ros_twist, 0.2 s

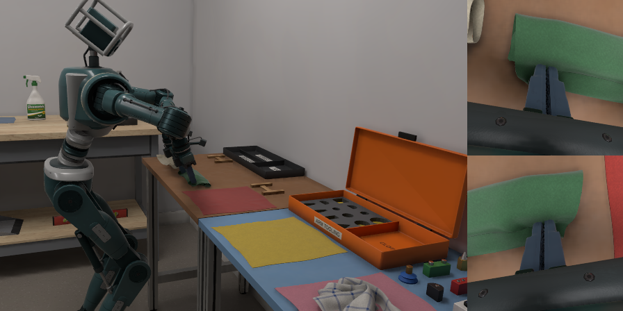R 361 -211 21, 34 1 -94, -2 -100 -2, 2. L 365 -59 22, 35 0 -94, -1 -100 0, 2. Base. Camera -182 -1872 526, 38 90 -23, 92 -39 3

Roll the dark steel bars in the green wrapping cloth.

right_twist: {linear: {x: -0.002, y: 0.000, z: -0.005}, angular: {x: 0.00, y: 0.00, z: 0.00}}
right_gripper: {position: 0.000}
left_twist: {linear: {x: 0.000, y: 0.000, z: 0.000}, angular: {x: 0.00, y: 0.00, z: 0.00}}
left_gripper: {position: 0.000}
cmd_vel: {linear: {x: 0.000, y: 0.000}, angular: {z: 0.00}}
